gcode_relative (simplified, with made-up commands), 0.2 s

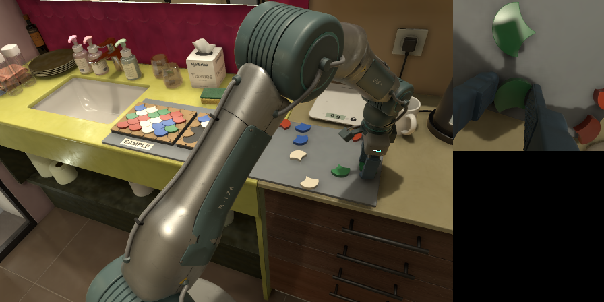R 630 -261 847, 18 4 -98, 96 19 18, 37. Base. Camera -76 -242 1500, 65 37 -67, 40 -91 -12

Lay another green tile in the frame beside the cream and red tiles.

G91 G1 X-0.2 Y0.1 Z0.3 A0.0 B0.0 C0.0 S31.0
